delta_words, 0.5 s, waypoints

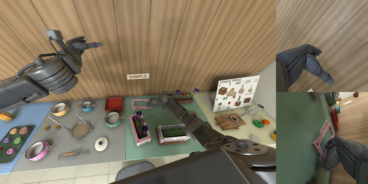R 127 725 496, 2 88 47, -100 0 4, 6, tips 14 26 90, 15 52 91, 5 37 55, -8 34 50, -17 31 47. L -181 134 376, 55 3 83, 84 -1 -55, 81, tips 13 10 103, 18 -89 104, 3 -90 105, -11 -90 102, -24 -88 86. Base. Camera 725, 0 74 67, 100 0 0

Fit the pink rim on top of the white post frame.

R right 2 up 42 near 1 tipaway 0 close 6t501512495i502489495m500500500r500500499l501500501 L right 1 away 1 B500500500
